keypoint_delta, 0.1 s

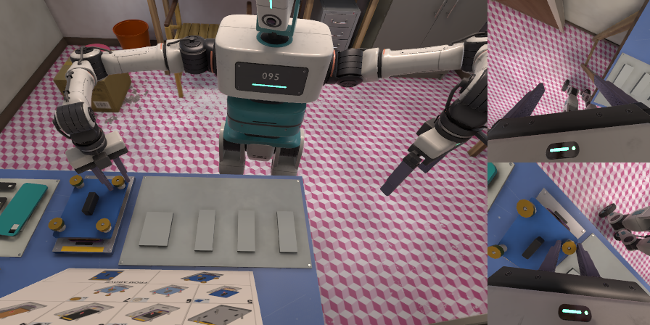R -356 673 425, 0 100 0, 82 0 57, 40. L 415 527 357, 0 100 0, -87 0 -49, 128. Base. Camera 743, 2 80 60, 100 -3 0

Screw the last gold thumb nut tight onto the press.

R500499500497500489503500511 L500500500 B500500500
